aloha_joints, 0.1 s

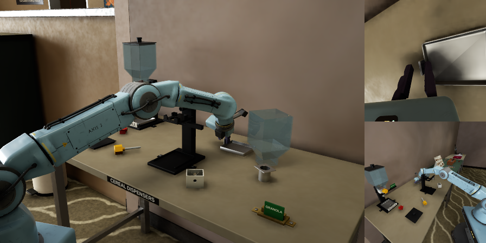R joints 34 67 -7 42 17 55 142, 731 -424 752, 53 -3 -85, -41 -88 -23, 25. Torso joints 342. Base. Camera -435 -568 1202, 92 25 -31, 27 -96 0
[0.595, 1.162, -0.121, 0.736, 0.297, 0.965, 2.470, 0.35, 0.342, 0.000, 0.000, 0.000]

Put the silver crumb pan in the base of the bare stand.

[0.593, 1.170, -0.119, 0.731, 0.298, 0.968, 2.473, 0.00, 0.341, 0.000, 0.000, 0.000]
